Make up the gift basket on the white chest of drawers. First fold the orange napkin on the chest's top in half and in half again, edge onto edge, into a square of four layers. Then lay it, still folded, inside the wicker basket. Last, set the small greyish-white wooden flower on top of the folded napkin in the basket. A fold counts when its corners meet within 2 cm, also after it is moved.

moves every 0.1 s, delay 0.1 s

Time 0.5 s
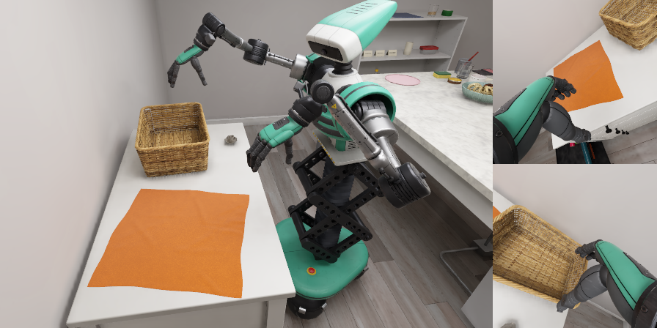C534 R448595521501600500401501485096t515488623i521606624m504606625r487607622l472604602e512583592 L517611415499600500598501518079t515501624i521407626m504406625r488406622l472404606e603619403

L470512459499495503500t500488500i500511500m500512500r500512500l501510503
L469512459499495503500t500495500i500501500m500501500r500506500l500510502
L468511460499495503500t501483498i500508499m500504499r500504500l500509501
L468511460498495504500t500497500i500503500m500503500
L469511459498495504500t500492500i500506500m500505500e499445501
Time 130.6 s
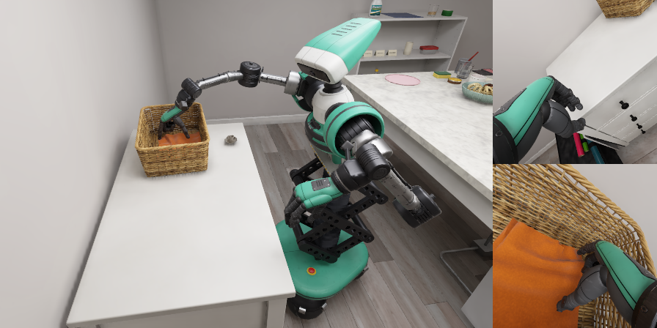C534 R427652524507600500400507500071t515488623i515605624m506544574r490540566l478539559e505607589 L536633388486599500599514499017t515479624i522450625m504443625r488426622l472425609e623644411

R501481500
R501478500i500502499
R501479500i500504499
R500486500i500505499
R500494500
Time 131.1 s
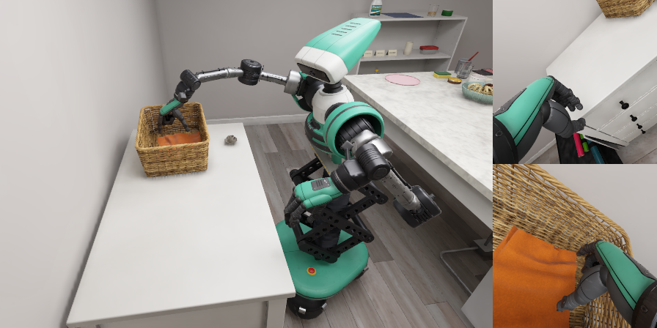C534 R427643524508600500400508500070t515488623i515603624m506544574r490540566l478539559e505603588 L536633388486599500599514499017t515479624i522450625m504443625r488426622l472425609e623644411

hold
hold
hold
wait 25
Ri501501500m500500506r500500502
Ri503501500m499506525r500497514l501497508
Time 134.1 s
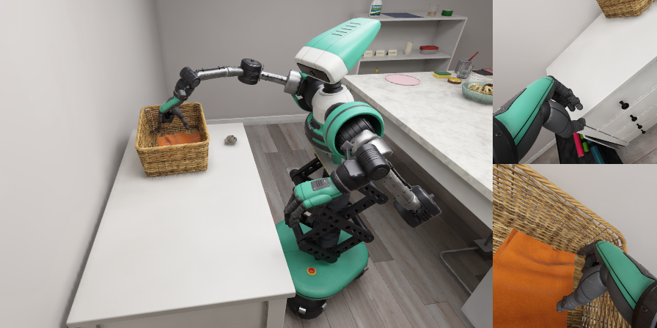C534 R427642524508600500400508500071t515488623i515605624m506544575r490540566l478539559e505603587 L536633388486599500599514499017t515479624i522450625m504443625r488426622l472425609e623644411

Ri505501500m498531544r498515543l500503531
Ri503500500m500554541r496551552l496531547
Ri500498501m501549524r498565536l493564533
Rm498528506r500544511l494555511
Rm499515500r501519499l497530496
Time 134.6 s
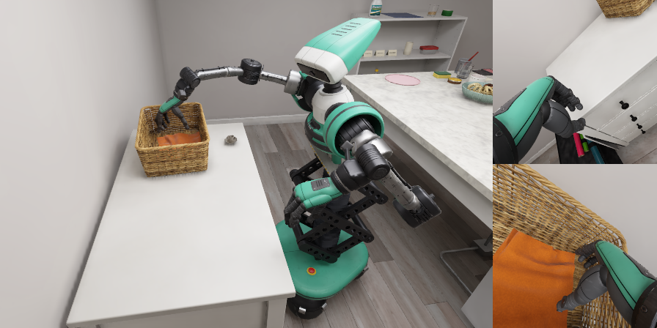C534 R427642524508600500400508500096t515488623i520604625m506595626r487593624l474584610e505603587 L536633388486599500599514499017t515479624i522450625m504443625r488426622l472425609e623644411

Rr500509498l499510496
R500499500t500504501i500499500m499500499r500502499l499498501
R502489501500500502500t500512502i500493501m499490500r500494499l500494503
R504475501500500504500t500517501i500489501m500488500r500488500l500493503
R506464502500500506500t500514500i501492499m500488500r500488500l500493503e506483508
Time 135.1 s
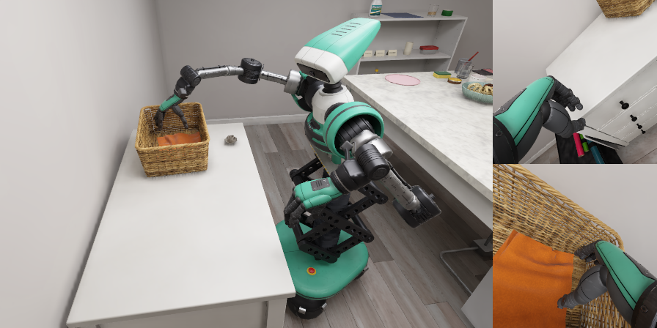C534 R427638524506600500400506500087t515496624i520598627m504598625r488599621l472596607e505602588 L536633388486599500599514499017t515479624i522450625m504443625r488426622l472425609e623644411

R507459503500500508500t500504500i501494499m500495500r500495500l500498501e506481508
R511458503500500508500t499503500i500493499m500495500r500495500l500496501e508479510
R517460501500500506500i500496500m500496500r500496500e508482510
R528470500500500504500i500496500m500497500e508486515
R541481498t500506500i500499500e509488520
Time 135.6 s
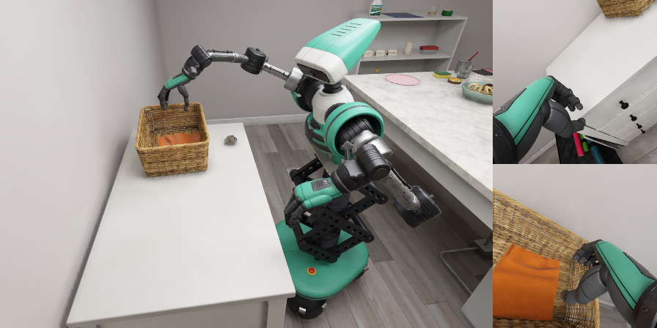C534 R434617525494600500400494500065t515507624i521587625m504587625r488588622l472589609e509593593 L536633388486599500599514499017t515479624i522450625m504443625r488426622l472425609e623644411

R550492497500500499500t501500500e508490518
R553498496500500497500t500499500
R553499496500500496500t500498500
R553502497501500496500
R551505496501500496500e506495509
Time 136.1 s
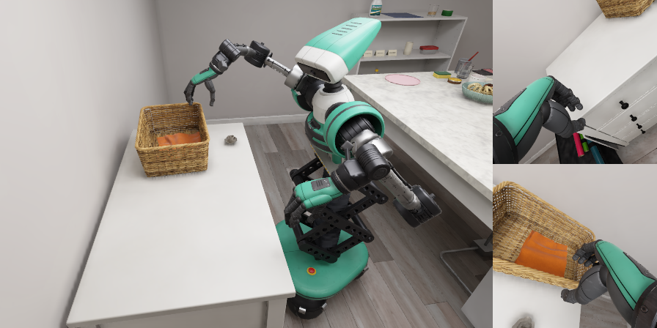C534 R461614523495600499400495500064t515508624i521586625m504587625r488587622l472589609e513588603 L536633388486599500599514499017t515479624i522450625m504443625r488426622l472425609e623644411

R550511497e505496507
R545521498500500497500e502502508
R537531499e500506508
R528540500e498509506
R520543501500500498500
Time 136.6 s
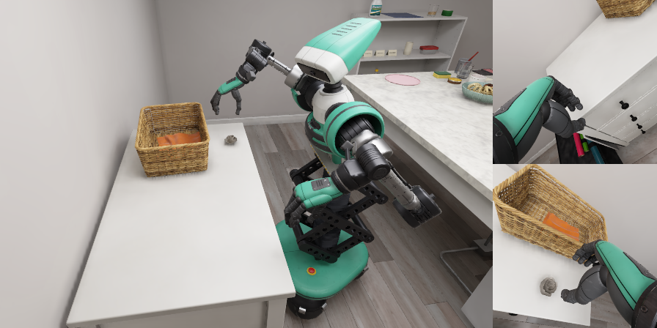C534 R485625523498600500400498500064t515508624i521586625m504587625r488587622l472589609e515588608 L536633388486599500599514499017t515479624i522450625m504443625r488426622l472425609e623644411

R515538501
R512531501
R507518501
hold
hold
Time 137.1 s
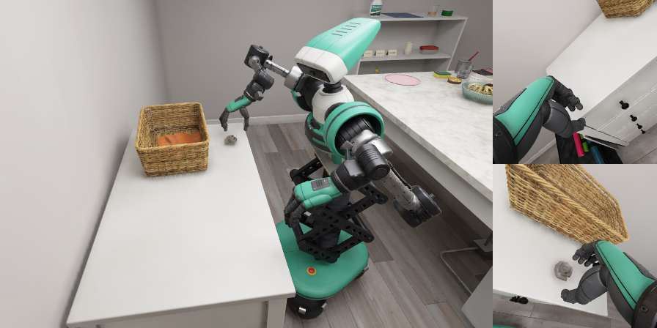C534 R491641523500600500400500500064t515508624i521586625m504587625r488587622l472589609e513594610 L536633388486599500599514499017t515479624i522450625m504443625r488426622l472425609e623644411

R500500500
hold
R498503499
R491511498
R486519498
R488521499
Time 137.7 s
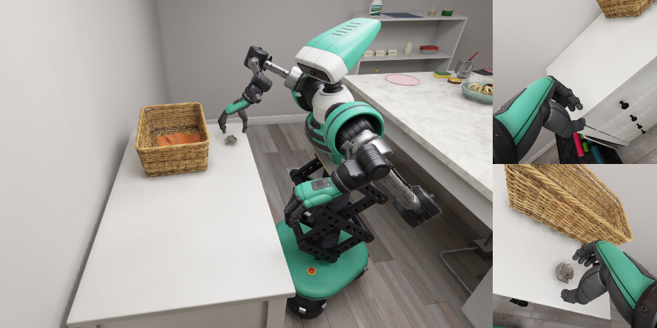C534 R488644523500600500400500500064t515508624i521586625m504587625r488587622l472589609e513595609 L536633388486599500599514499017t515479624i522450625m504443625r488426622l472425609e623644411

R494520499e497507499
R499520500e498504499
R501516500
R500509500
R500503500
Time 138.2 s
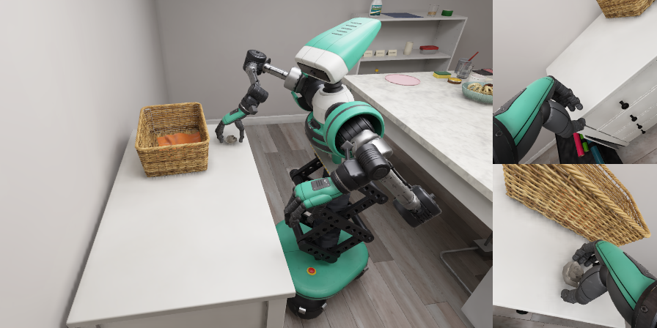C534 R486654522500600500400500500064t515508624i521586625m504587625r488587622l472589609e511599609 L536633388486599500599514499017t515479624i522450625m504443625r488426622l472425609e623644411

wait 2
Rt502509500i500495500m500496500r499495500
hold
Rt501508500i500495500m500497500r500495500
Ri500496500r500496500
Ri500496500r500496500
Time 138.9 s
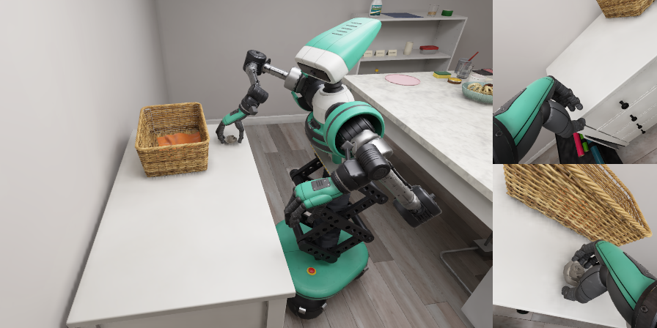C534 R486654522500600500400500500054t516513624i521581625m504583625r487581622l472589609e511599609 L536633388486599500599514499017t515479624i522450625m504443625r488426622l472425609e623644411

Ri500496500r500496500
Ri500496500r500496500
Ri500496500r500496500
Ri500496500r500497500
Ri501496499r500497500
